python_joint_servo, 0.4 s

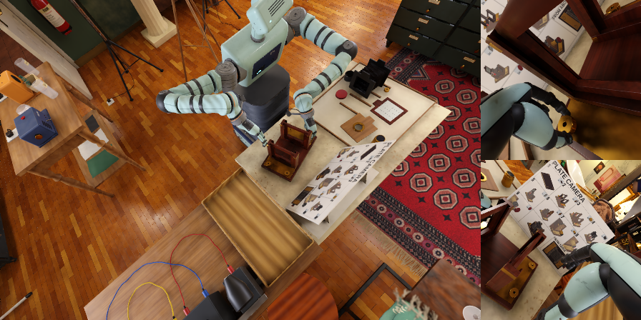R joints 111 120 -73 130 -103 75 -170, 458 -342 254, 0 0 -100, 99 17 0, 81, tips 13 -10 103, 18 89 104, 3 90 105. L joints 102 27 -83 99 74 -91 115, 537 -85 42, 0 0 -100, -97 24 0, 7, tips 5 -28 105, 20 -56 105, 6 -38 58. Torso joints 107. Base. Camera 867 -563 1037, -43 12 -89, 63 75 -20
right.servo_j([1.939, 2.091, -1.273, 2.276, -1.796, 1.302, -2.966])
right.gripper.move(0.081)
right.move_thumb(0.013, -0.010, 0.103)
right.move_index(0.018, 0.089, 0.104)
right.move_middle(0.003, 0.090, 0.105)
left.servo_j([1.787, 0.473, -1.448, 1.723, 1.285, -1.585, 2.001])
left.gripper.move(0.007)
left.move_thumb(0.005, -0.028, 0.105)
left.move_index(0.020, -0.056, 0.105)
left.move_middle(0.006, -0.038, 0.058)
torso.move(0.107)
base.move(0.000, 0.000, 0.000)

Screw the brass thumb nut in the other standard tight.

left.servo_j([1.786, 0.474, -1.448, 1.724, 1.284, -1.583, 1.999])
left.gripper.move(0.002)
left.move_thumb(-0.002, -0.030, 0.104)
left.move_index(0.027, -0.053, 0.105)
left.move_middle(0.005, -0.038, 0.058)
